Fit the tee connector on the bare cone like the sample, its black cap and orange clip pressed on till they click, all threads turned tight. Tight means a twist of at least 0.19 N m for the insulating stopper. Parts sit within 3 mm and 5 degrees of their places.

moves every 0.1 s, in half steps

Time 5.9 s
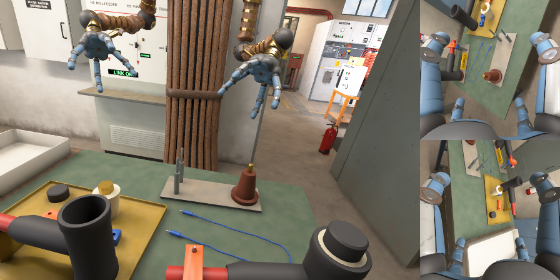C525 R400534468545559433423488438196t500390679i609500679m500609679r391500679e404481613 L533541439453570446426503568195t500610679i610500679m500390679r390500679e547509577

R501498502 L501498502
R505498493t500506500i494500500m500494500r506500500 L510494505
R513498481500500503500t500512500i489500500m500489500r511500500 L522484507
R523502462498498507500t500511500i489500500m500489500r511500500 L542472512502498496500
R530506443496494514500t500508500i489500500m500489500r511500500 L560462515502498490500
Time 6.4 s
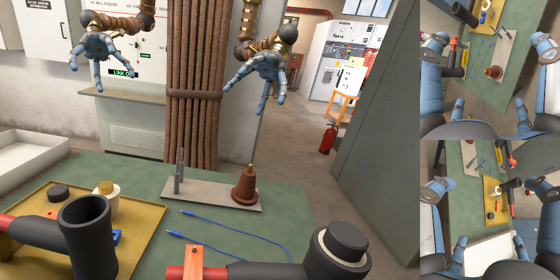C525 R403535461544560433424484437176t500402679i598500679m500598679r402500679e403484609 L540537440456572446426505567195t500610679i610500679m500390679r390500679e547509577

R534508435498490523500t500505500i489500500m500489500r511500500 L574454519503496482500
R533508437498488528500t500505500i489500500m500489500r511500500 L585448520504492473500
R532506442497488534500t500506500i489500500m500489500r511500500 L589444521505492469500
R528506447499488535500t500507500i489500500m500489500r511500500 L592444522508492467500
R527504451500488534500t500508500i489500500m500489500r511500500 L593446520507490465500
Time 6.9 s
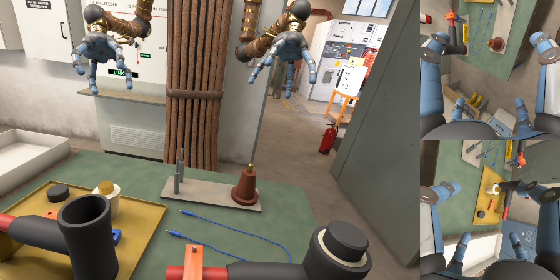C525 R411538444533570436440463429149t500412679i580500679m500580679r420500679e401493594 L564523446480583448425522563195t500610679i610500679m500390679r390500679e549509573

R528504453503490534500t500508500i489500500m500489500r511500500 L592446522506490466500
R528504453504490533500t500509500i489500500m500489500r511500500 L591444520506490466500
R526504454504488533500t500509500i489500500m500489500r511500500 L591442520507490465500
R526504454504488533500t500509500i488500500m500488500r512500500 L589440521506490466500
R528504453504488533500t500509500i488500500m500488500r512500500e513526429 L588440523504490468500
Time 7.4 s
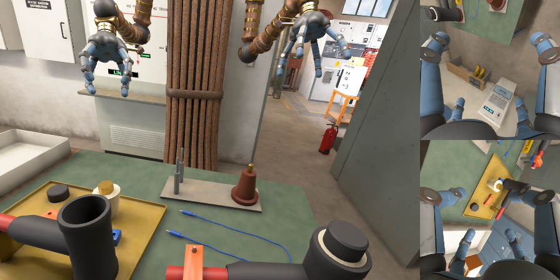C525 R418540431516580442463450422118t500427679i563500679m500563679r437500679e404501576 L589508451511587451430541558195t500610679i610500679m500390679r390500679e552509564

R528504453506488535500t500510500i488500500m500488500r512500500e519526424 L581446521504492473500
R526502454507486533500t500512500i487500500m500487500r513500500e529524420 L569452520503496482500
R526502454509486532500t500512500i487500500m500487500r513500500 L553466516502496490500
R528502453509488532500t500513500i488500500m500488500r512500500 L536484511500498494500
R528500453509486532500t500513499i494500499m500494499r506500499 L519496507
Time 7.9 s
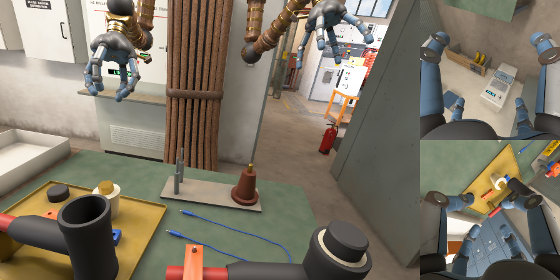C525 R425541417498586449490449415080t500445679i545500679m500545679r455500679e412507555 L605499455522585453434549557195t500610679i610500679m500390679r390500679e555509557

R528500453509486532500t500513499i495500499m500495499r505500499 L507498505
R527500451510486531500t500504499i493500498m500493498r507500498
R527500451512486529500t500513495i476500491m500476491r524500491
R528500453512486529500t500504501i500500501m500500501r500500501
R526498454513486531500t500501502
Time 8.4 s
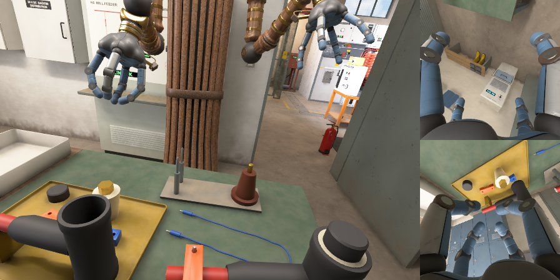C525 R431542403480588456516459410055t500459678i533500676m500533676r467500676e431509535 L605499455523585453434549556195t500610679i610500679m500390679r390500679e555509557

R528496453513486531500t500498502i506500503m500506503r494500503
R527496451515486530500i505500501m500505501r495500501
R527496451515486530500
R527494451516486528500
R525492452516486528500
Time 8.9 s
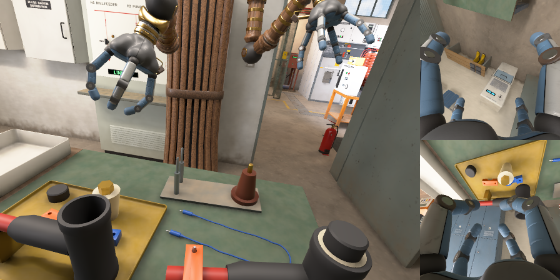C525 R438541389461585465538481409063t500458678i541500679m500541679r459500679e451504517 L605499455523585453434549556195t500610679i610500679m500390679r390500679e555509557

R525490452516486528500e562468434
R526490454518486527500e559464434
R526488454519486526500
R525486455519486526500
R525484455519486526500
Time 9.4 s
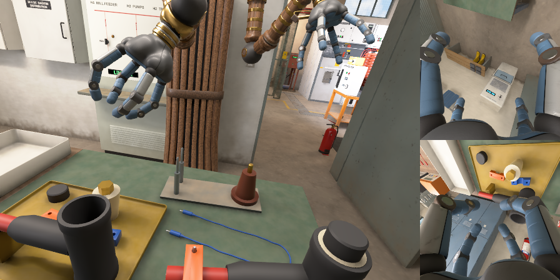C525 R446538376443578474551509415064t500458678i541500679m500541679r459500679e465494499 L605499455523585453434549556195t500610679i610500679m500390679r390500679e555509557

R525480455521486524500
R525476455521486524500
R526470454521486522500
R528464453522484520500
R528456455521486516500
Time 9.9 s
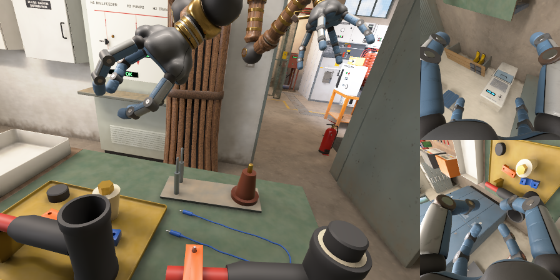C525 R453530363430569482557539428064t500458678i541500679m500541679r459500679e473479479 L605499455523585453434549556195t500610679i610500679m500390679r390500679e555509558

R524448461516490513500
R519452470509492508500
R514464483504496502500
R505478493
R499490498500500500500
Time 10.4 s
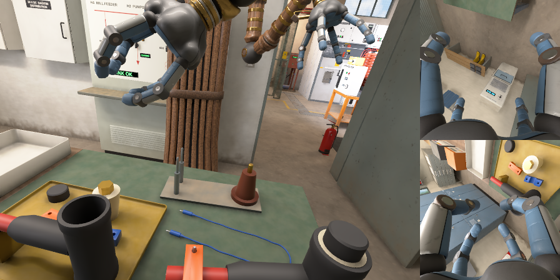C525 R458520357427567483558546433064t500458678i541500679m500541679r459500679e477468469 L605499455523585453434549556195t500610679i610500679m500390679r390500679e555509558

hold
hold
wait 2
R497498505
R495496507 L495496504
R495496507
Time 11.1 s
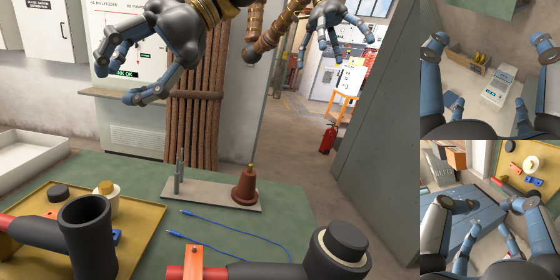C525 R457520357427566483558547433064t500458678i541500679m500541679r459500679e477468469 L605499455523585453434549556195t500610679i610500679m500390679r390500679e555509558

hold
hold
L497498503
R497500503
R497502503 L497502503
R497508503e505502493 L497510503e502510493
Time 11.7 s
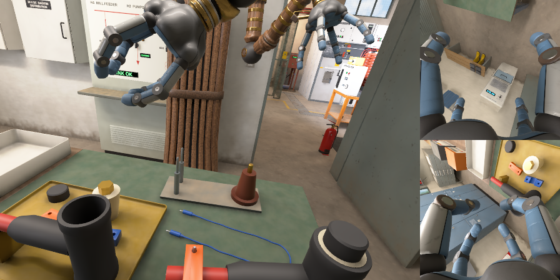C525 R457521357427566483558547433064t500458678i541500679m500541679r459500679e477468469 L605499455523585453434549556195t500610679i610500679m500390679r390500679e555509558

R497516503e505512493 L497518503e502520490
R498524504e502520493 L498524504e502528490
R497530503e499524493 L497530503e502532490
R497540503e499532493 L497538503e502538493
R497546503e498534491 L498544501e500542494
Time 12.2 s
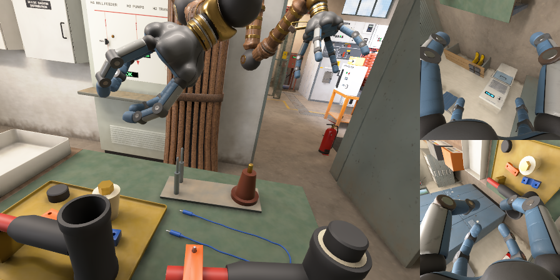C525 R457530357427566483558547433064t500458678i541500679m500541679r459500679e477476469 L605509455523585453433549556195t500610679i610500679m500390679r390500679e555517558

R498550504e498534491 L498550501e500542500
R498548504e498534491 L497550503e498542501
R497542503e499534493 L497542503e500542494
R497540503e499534493 L497540503e501542492
R497540503e499534493 L497540503e501542492
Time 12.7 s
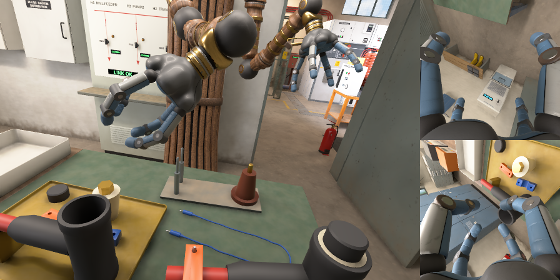C525 R457543357427566483558546433064t500458678i541500679m500541679r459500679e477488469 L605522455523585453434549557195t500610679i610500679m500390679r390500679e554529559

R497540503e499534493 L497540503e501542492
R497540503e499534493 L498540501e504542492
R497542503e499534493 L498540501e502542493
R498544504e499534493 L496542501500500500500e502542493
R498540504e499536493 L497540503e502542493
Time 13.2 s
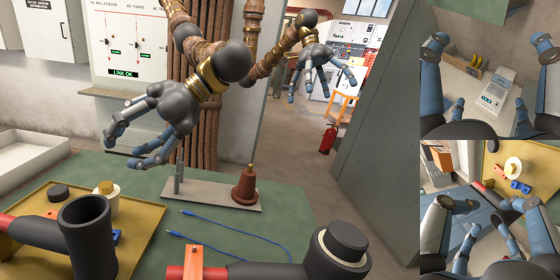C525 R457556357427566483558547433064t500458678i541500679m500541679r459500679e477500469 L605534455523585453433549556195t500610679i610500679m500390679r390500679e554541559

R497540503e499536493 L497540503e502542493
R497542503e499534493 L497542503e502542493
R497542503e499534493 L497544503e502542496
R497540503e499534493 L498540501e502542493
R497540503e499534493 L498538501e502540493
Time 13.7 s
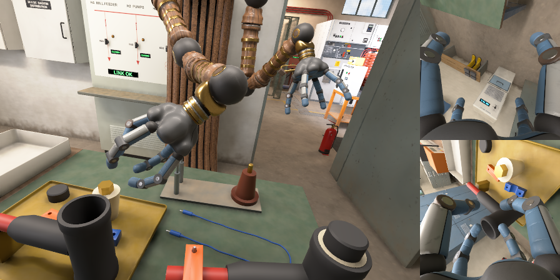C525 R457568357427566483558547433064t500458678i541500679m500541679r459500679e477512469 L605546455523585453433549556195t500610679i610500679m500390679r390500679e554553559

R497538503e499534493 L497538503e502540493
R497540503e499534493 L498540504e503540495
R498540504e499534493 L497540503e503540495
R498540504e499534493 L498540501e503540495
R497540503e499534493 L498540501e502540493
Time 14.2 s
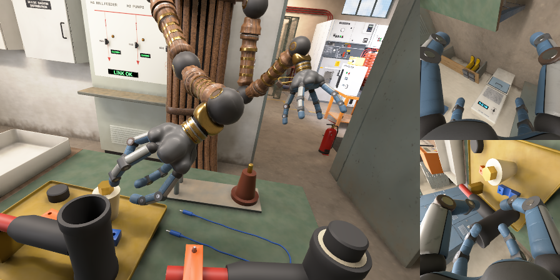C525 R457579357427566483558547433064t500458678i541500679m500541679r459500679e477523469 L605558455523585453433549556195t500610679i610500679m500390679r390500679e554565559

R497538503e499534493 L497538503e502540493
R498538501e499534493 L497538503e502540493
R498540501e499534493 L498538501e502542493
R497540503e499536493 L498540501e502542493
R497542503e499536493 L498542501e502542496
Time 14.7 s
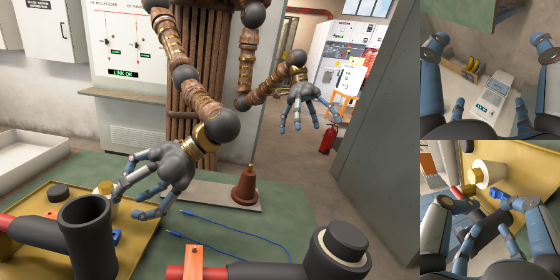C525 R457591357427566483558547433064t500458678i541500679m500541679r459500679e477535469 L605569455523585453433549556195t500610679i610500679m500390679r390500679e554577558

R497540503e500536494 L497540503e502542496
R497536503e500536494 L497538503e502542493
R498532504e500536494 L497532503e504540489
R498526504e500532494 L500526503e504536486
R498518501e500518494 L498518501e504524489
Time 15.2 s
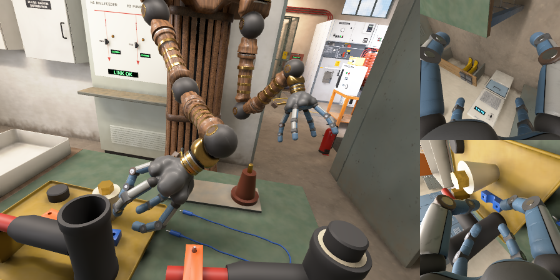C525 R457600357427566483558547433064t500458678i541500679m500541679r459500679e477547469 L605578455523585453433549556195t500610679i610500679m500390679r390500679e555588558

R498510501e499504493 L497510503e502512493
hold
L497500503
hold
hold
Rt500514501r509500501
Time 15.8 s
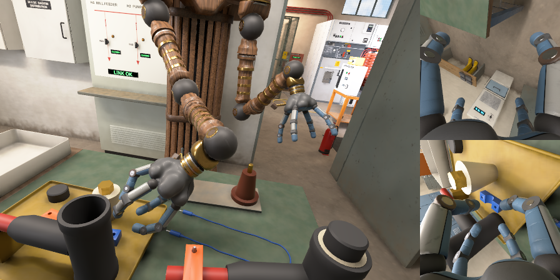C525 R457601357427566483558547433063t500459678i541500679m500541679r459500679e477548469 L605579455523585453433549556195t500610679i610500679m500390679r390500679e555590557

Rt500512503
Rt500513502r509500501
Rt500513501r509500501
Rt500514499r509500500
Rt500517496r509500500
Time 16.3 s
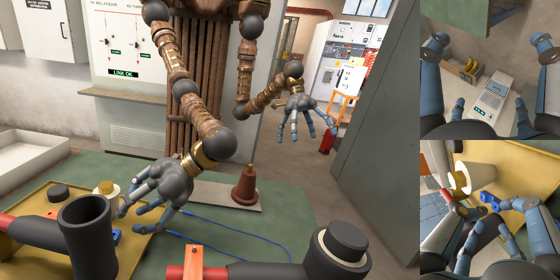C525 R457601357427566483558547433040t500482681i541500679m500541679r473500681e477548469 L605579455523585453433549556195t500610679i610500679m500390679r390500679e555590557

Rr509500500
Rt500507498r509500500
Rr509500499
Rr512500497
Rr511500497
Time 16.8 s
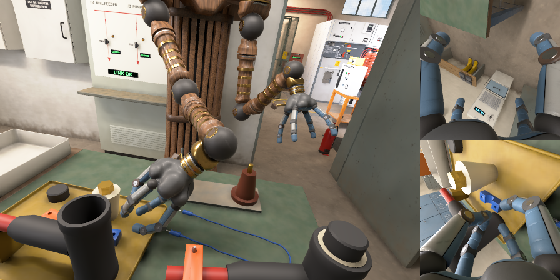C525 R457601357427566483558547433030t500492678i541500679m500541679r486500680e477548469 L605579455523585453433549556195t500610679i610500679m500390679r390500679e555590557

Rr508500497
R496500501
R487506498
R478512493
R471516488
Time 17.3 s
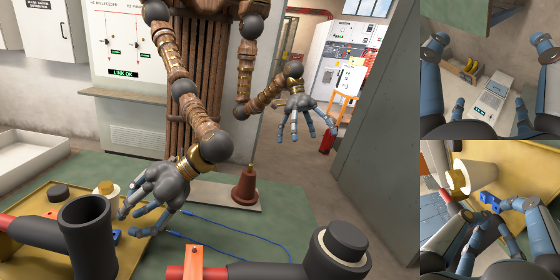C525 R454603355427566483558547433030t500492678i541500679m500541679r487500680e476548468 L605579455523585453433549556195t500610679i610500679m500390679r390500679e555590557

R467518486
R464518486499498498500
R466518487
R472518492
R478516495
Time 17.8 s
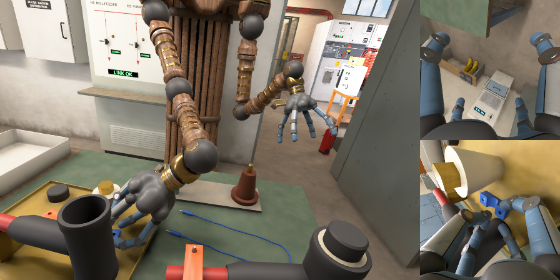C525 R446609352427567483558546433030t500492678i541500679m500541679r487500680e471547464 L605579455523585453433549556195t500610679i610500679m500390679r390500679e555590557

R482514497
R486512502
R487512503
R487510503
R491506502
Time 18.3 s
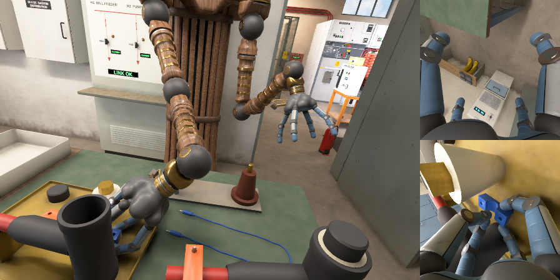C525 R443612351427567483558546433030t500492678i541500679m500541679r487500680e469547464 L605579455523585453433549556195t500610679i610500679m500390679r390500679e555590557

hold
hold
Ri501500500m500494501
Ri494500501
Ri494501501m500494501
R498498504m500493501
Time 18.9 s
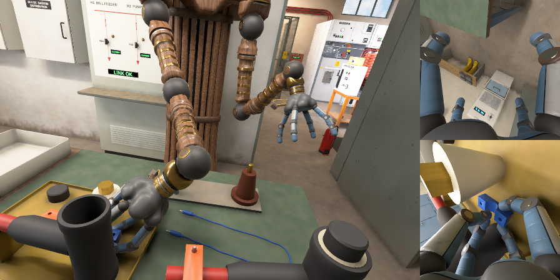C525 R443613351428567483558546433025t500492678i538500680m500536680r487500680e469547464 L605579455523585453433549556195t500610679i610500679m500390679r390500679e555590557

Rm500493501
Ri497500500
Rm501493500
Rm502493500
Rm503493500
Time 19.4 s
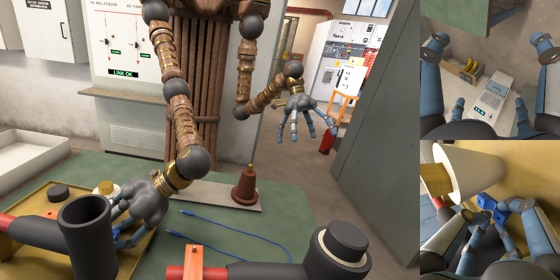C525 R443613351427567483558546433020t500492678i537498681m499531683r487500680e469548464 L605579455523585453433549556195t500610679i610500679m500390679r390500679e555590557

Rm504491498
hold
hold
hold
R503496503
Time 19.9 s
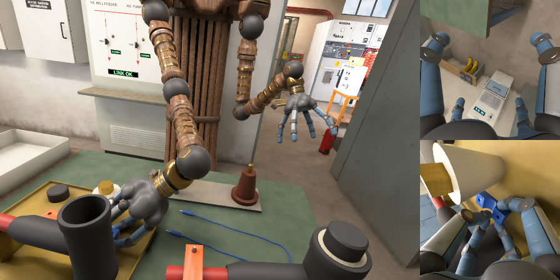C525 R443612351427567483558546433016t500492678i538497681m499527683r487500680e469548464 L605579455523585453433549556195t500610679i610500679m500390679r390500679e555590557

R508496504
R510494502
R508492504
R511490504
R511488504
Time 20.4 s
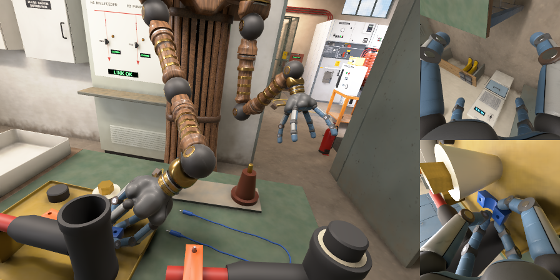C525 R446611351427567483558546433016t500492678i538497681m500527683r487500680e470547464 L605579455523585453433549556195t500610679i610500679m500390679r390500679e555590557

R514484504
R514482504
R514480504
R511482504
hold
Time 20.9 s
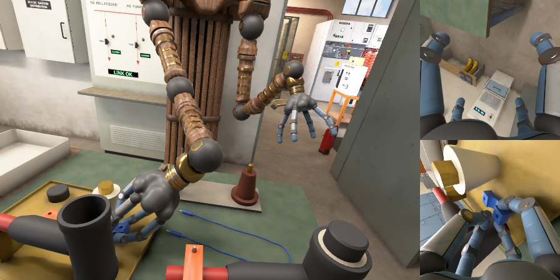C525 R450607352428567482559546433015t500492678i538497681m500527682r487500680e473546464 L605579455523585453433549556195t500610679i610500679m500390679r390500679e555590557

hold
hold
R500498506500492497500
R499498508502484496500
R500500513500476494500
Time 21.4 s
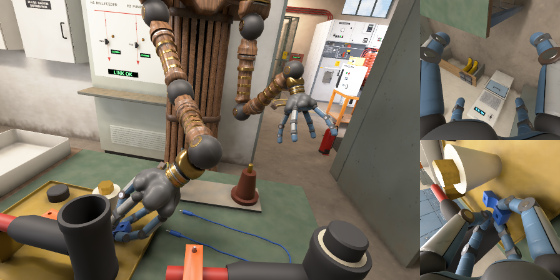C525 R450607352430568479563545437015t500492678i538497681m500527682r487500680e472550468 L605579455523585453433549556195t500610679i610500679m500390679r390500679e555590557

R500498513500470494500
R499500514502468496500e493552556
R500500513500468494500
R502500514502468493500
R500500513503468495500
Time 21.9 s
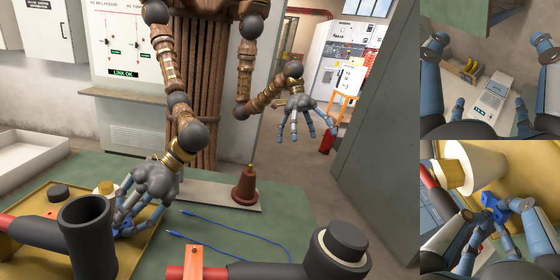C525 R451607355444572461582542460015t500492678i538497681m500527682r487500680e469566484 L605579455523585453433549556195t500610679i610500679m500390679r390500679e555590557

R500500513503468495500
R503502513503468495500
R503502513506468495500
R503502513506466495500
R503500513505466496500
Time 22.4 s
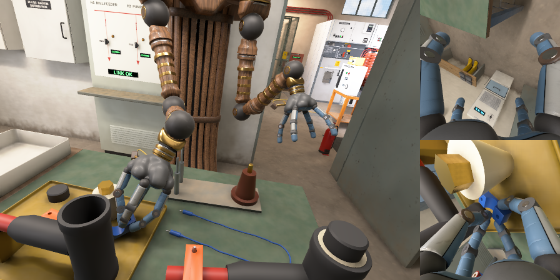C525 R453608357462577449592539489015t500492678i538497681m500527682r487500680e462574494 L605579455523585453433549556195t500610679i610500679m500390679r390500679e555590557

R502502514505468496500
R502502514506468495500
R503502513507468496500
R503504513507468496500
R504504515507468496500
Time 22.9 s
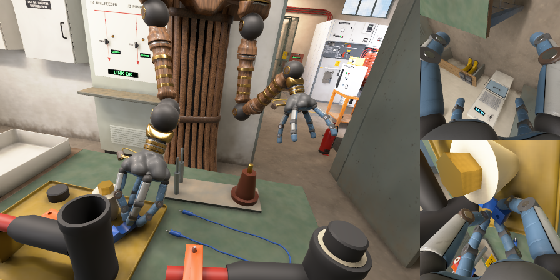C525 R455609361481581445591536521015t500492678i538497681m500527682r487500680e456578500 L605579455523585453433549556195t500610679i610500679m500390679r390500679e555590557

R506506516509468498500
R507506518510468499500
R507506518510468499500
R507506518508468501500
R508508519510468502500
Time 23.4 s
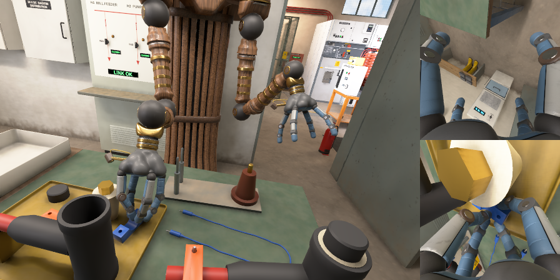C525 R458611365497586449580533550015t500492678i538497681m500526682r487500680e452580501 L605579455523585453433549556195t500610679i610500679m500390679r390500679e555590557

R508508519510470502500
R507506515507478502500
R505504512504484502500
R502502509504492502500e507496496
hold
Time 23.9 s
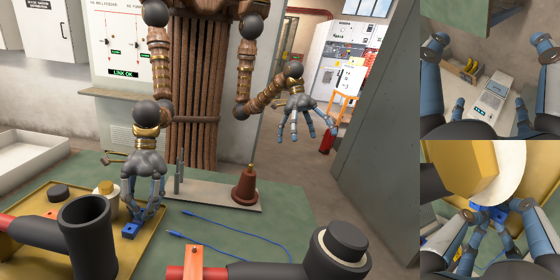C525 R460614369504589454568531566015t500492678i538497681m500526682r487501680e451580501 L605579455523585453433549556195t500610679i610500679m500390679r390500679e555590557

hold
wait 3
R500498500
hold
hold
hold
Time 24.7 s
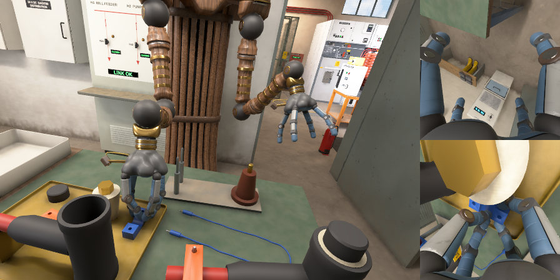C525 R460614368504589455568531566015t500492678i538497681m500526682r487501680e451580500 L605579455523585453433549556195t500610679i610500679m500390679r390500679e555590557

Rt500491500i507500499m500507500r493499501
hold
Rt500491500r493500501
Rt500491499i508501499m500507499r493500500
Rt500491499i506502499m500507499r493500500
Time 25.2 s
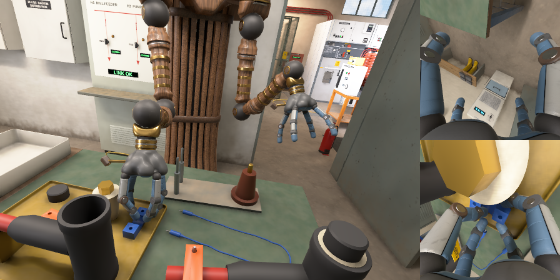C525 R460613368504589455568531566036t500479677i547498680m500535682r478500681e451580500 L605579455523585453433549556195t500610679i610500679m500390679r390500679e555590557

Rt500491498m500507499r493500500
Rt500488500i502502500m500506499r493500500
Rt500486502m500506499r493500500
Rt500483503i500501500m500506499r493500500
Rt500487502i500501500m500506499r493500500
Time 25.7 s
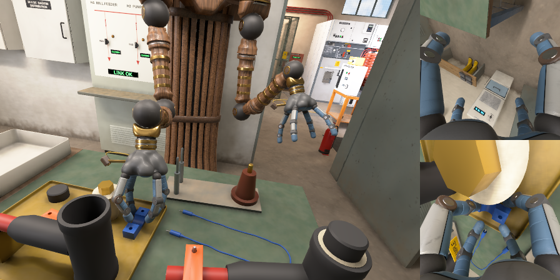C525 R460613368504589455568531566067t500458679i550499679m500544680r468500681e451580500 L605579455523585453433549556195t500610679i610500679m500390679r390500679e555590557

Ri500502499r493500499
Rr494500499
Ri501500500r497500500
R499498498504504499500r497500500
R496496495512508498500r497500500
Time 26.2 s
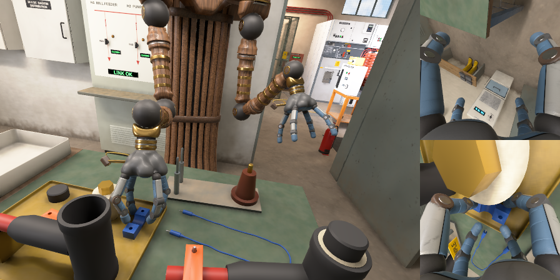C525 R460613368504590457570529566075t500453679i550500679m500547679r461500680e452579499 L605579455523585453433549556195t500610679i610500679m500390679r390500679e555590557

R495494494517512496500i500499500r497500499
R495496494520516496500r497500499
R496496493521516498500r497500499
R494496492523514499500r496500500
R494498492524514498500r496500500
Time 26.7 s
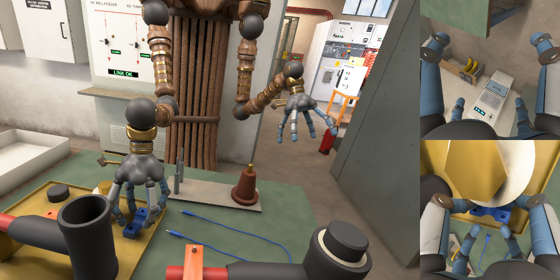C525 R459613366502597475579514560075t500453679i550500679m500547679r456500679e456571486 L605579455523585453433549556195t500610679i610500679m500390679r390500679e555590557

R494502492526514499500r496500500
R494506492526512499500
R495508494524508501500
R496510495520504502500
R497510497514502501500
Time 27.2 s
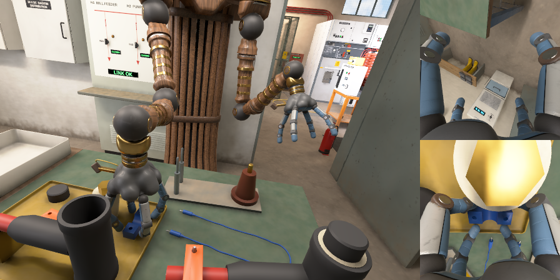C525 R458616365500600497584502555075t500453679i550500679m500547679r453500679e458560471 L605579455523585453433549556195t500610679i610500679m500390679r390500679e555590557

R497504500508500501500
R498498501
hold
hold
Rt500504502i497500501m500497501r503500501
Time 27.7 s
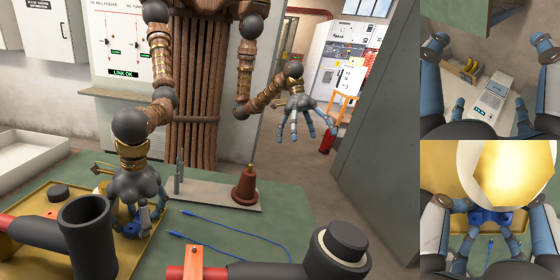C525 R458617365500600500584500555075t500453679i550500679m500547679r453500679e457558469 L605579455523585453433549556195t500610679i610500679m500390679r390500679e555590557

hold
Rt500504502i497500501m500497501r503500501
Rt500504502i497500501m500497501r503500501
Rt500505501i497500501m500497501r503500501
Rt500507500i497500501m500497501r503500501
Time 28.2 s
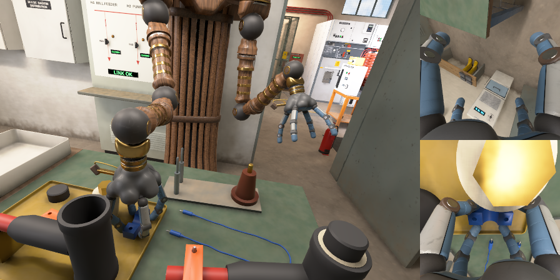C525 R458617365500600500584500555063t500461682i545500681m500543681r458500681e457558469 L605579455523585453433549556195t500610679i610500679m500390679r390500679e555590557

Rt500509499i497500501m500497501r503500501
Rt500509498i497500501m500497501r503500501
Rt500510498i497500501m500496500r503500501
Rt500507498i497500501m500495499r504500500
Rt500510496i496500500m500494499r505500500
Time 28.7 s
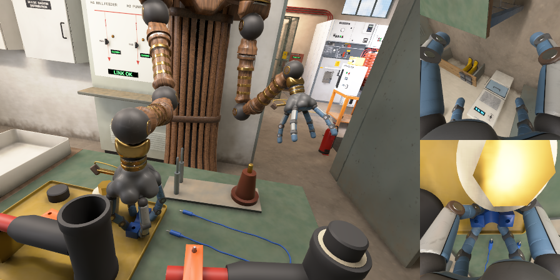C525 R458617365500600500584500555047t500472680i541500682m500539682r461501682e457558469 L605579455523585453433549556195t500610679i610500679m500390679r390500679e555590557

Rt500512494i495500499r505499499
Rt500513493i494500499r505497499
R500494503t500512494i495500499m501496499r504495499 L498494501
R500484503i495500499r503494499e505478496 L498482501e500484494
R498470501t500508497i495500499e503464495 L498470501e500468497
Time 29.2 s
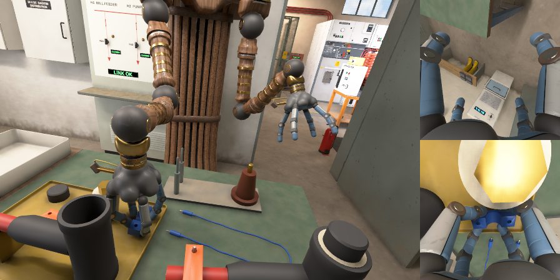C525 R458614365500600500584500555041t500478677i534500681m498539683r459504683e458557469 L605577455523585453434549556195t500610679i610500679m500390679r390500679e555588557

R498458501e500454494 L500460503e502460496
R498452504e500454494 L501454504e504460492
R500446503e500452494 L500448503e504458486
R498450501e499454493 L498452501e504458489
R498456501e499454493 L497458500e502460493
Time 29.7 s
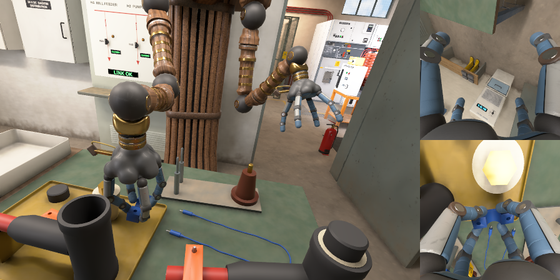C525 R458602365500600500584500555041t500478678i531500680m498539683r458504683e458545469 L605564455523585453433549556195t500610679i610500679m500390679r390500679e555577556

R498458501e500454494 L500460503e502460496
R498460501e500454494 L498460501e500460497
R498460501e498454494 L500458503e502460496
R500458503e498456494 L498458501e502460493
R500458503e500456494 L500460503e502460496
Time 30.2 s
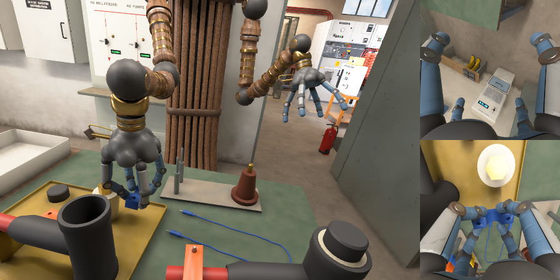C525 R458591365500600500584500555041t500478678i531500680m498539683r458504683e458534469 L605553455523585453433549556195t500610679i610500679m500390679r390500679e555566556

R500458503e500456494 L497460503e502460496
R498460501e499456496 L500462503e500460497
R497462503e498456494 L500462503e500460497
R498458504e500454494 L498458501e500460494
R500456503e500454494 L500456503e502458493
